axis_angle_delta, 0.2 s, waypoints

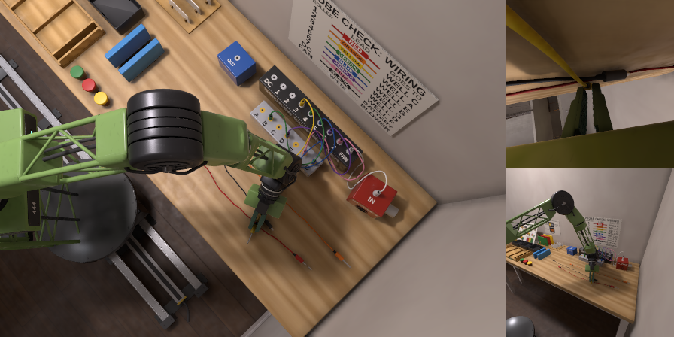R 796 -211 12, -43 -69 -58, 85 -53 0, 11. Camera 826 -223 1188, -1 17 -99, 99 -14 -3

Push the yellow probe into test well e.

position: 0.1 0.1 2.1; rotation: 0.85 -0.48 0.21 0.1; gripper: 0.0
